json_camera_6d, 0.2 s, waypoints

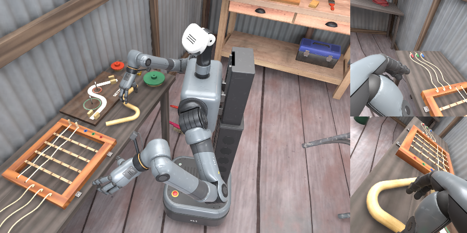R -256 -118 1472, 0 69 72, -54 61 -58, 86, tips 17 -5 124, 28 97 125, 6 99 125, -13 40 67. L -238 196 920, -63 10 77, 50 -70 51, 96, tips 17 13 122, 29 -106 123, 6 -107 125, -18 -107 121. Base. Camera 1077, 1 -69 -72
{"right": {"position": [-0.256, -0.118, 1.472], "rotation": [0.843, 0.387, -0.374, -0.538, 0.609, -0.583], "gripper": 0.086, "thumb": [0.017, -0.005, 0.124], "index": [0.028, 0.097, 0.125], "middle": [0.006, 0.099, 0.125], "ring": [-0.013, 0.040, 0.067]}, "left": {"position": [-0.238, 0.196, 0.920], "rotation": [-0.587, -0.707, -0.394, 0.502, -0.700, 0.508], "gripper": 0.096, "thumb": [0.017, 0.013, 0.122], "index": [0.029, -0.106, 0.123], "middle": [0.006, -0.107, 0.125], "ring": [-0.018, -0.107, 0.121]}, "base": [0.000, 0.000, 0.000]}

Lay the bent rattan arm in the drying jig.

{"right": {"position": [-0.256, -0.101, 1.490], "rotation": [0.841, 0.391, -0.373, -0.540, 0.606, -0.584], "gripper": 0.054, "thumb": [0.017, 0.013, 0.123], "index": [0.026, 0.078, 0.125], "middle": [0.006, 0.080, 0.125], "ring": [-0.013, 0.040, 0.068]}, "left": {"position": [-0.238, 0.195, 0.920], "rotation": [-0.588, -0.706, -0.395, 0.501, -0.701, 0.508], "gripper": 0.096, "thumb": [0.017, 0.013, 0.122], "index": [0.029, -0.106, 0.124], "middle": [0.006, -0.107, 0.125], "ring": [-0.018, -0.107, 0.121]}, "base": [0.000, 0.000, 0.000]}
